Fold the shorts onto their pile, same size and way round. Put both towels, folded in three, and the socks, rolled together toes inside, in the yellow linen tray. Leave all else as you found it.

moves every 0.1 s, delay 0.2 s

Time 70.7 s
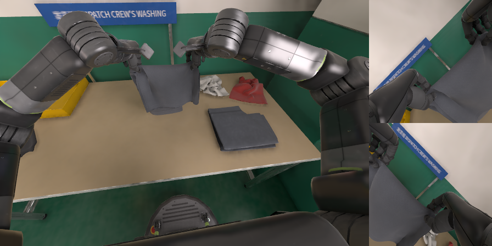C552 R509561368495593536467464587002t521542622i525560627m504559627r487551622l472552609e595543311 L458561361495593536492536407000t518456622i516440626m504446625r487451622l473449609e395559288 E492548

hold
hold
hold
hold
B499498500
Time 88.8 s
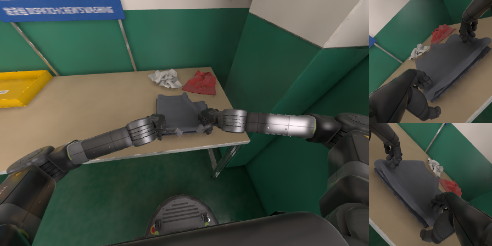C552 R526621340498599512465488593060t515509624i521585625m504584625r487585621l473587609e613570295 L475621333498599513494513401060t515491624i521416625m504416625r487415622l473413609e399592280 E492548

hold
R499489499 L499489499
R499478499 L499479499
R499467500 L499468499e502484511
R500464499499501500500 L499465499499500500500e502481513
R502466501498503499500 L495466501498499500500
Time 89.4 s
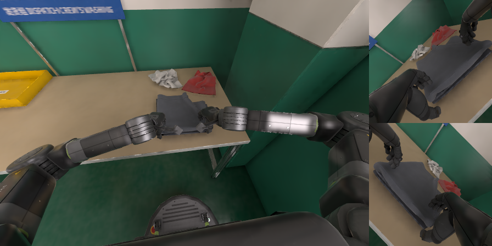C552 R526617340498599512465488593060t515509624i521585625m504584625r487585621l473587609e613569296 L475617333499599513494513401060t515491624i521416625m504416625r487415622l473413609e400591281 E492548

R504473503497504499500 L491472503497499500500
R507476506497505500500 L483476506497498500500
R511478509497505500500 L475478508497498500500
R515479512497506500500 L467480511496498500500
R518482514497506500500 L461482513496498499500
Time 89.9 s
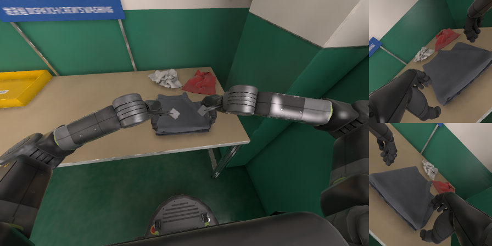C552 R527602342499600509470491595060t515509624i521585625m504584625r487585621l473587609e613561297 L472602334499600509496509401060t515491624i521416625m504416625r487415622l473413609e399582285 E492548

R522485517497506499500 L454484515497498499500
R524487519497506499500 L449487517497498499500
R525490520497505500500 L448490517497499499500
R523494518497504500500e506493494 L452494516498499500500e480489481
R519496514498503500500 L462496512499499500500
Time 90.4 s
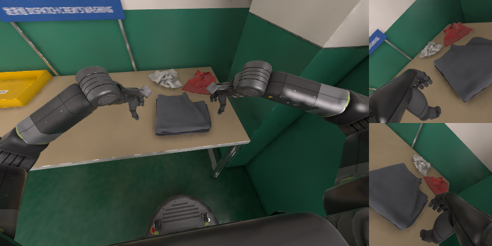C552 R538594350500600503480497598060t515509624i521585625m504584625r487585621l473587609e616557295 L451594342499600503499503400060t515491624i521416625m504416625r487415622l473413609e388576278 E492548

R514497510499503500500 L472498509499499500500
R507499505 L485499504
R502499502
hold
hold
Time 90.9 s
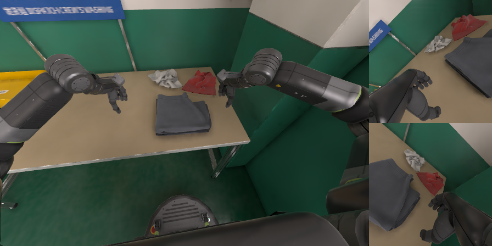C552 R546592356500600499486501599060t515509624i521585625m504584625r487585621l473587609e618555293 L434592347500600500500500400060t515491624i521416625m504416625r487415622l473413609e381573271 E492548

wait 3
R499499498
R495500497499500503500
R490501495497501507500
R484501493495503511500
R478501491493504515500e498500502
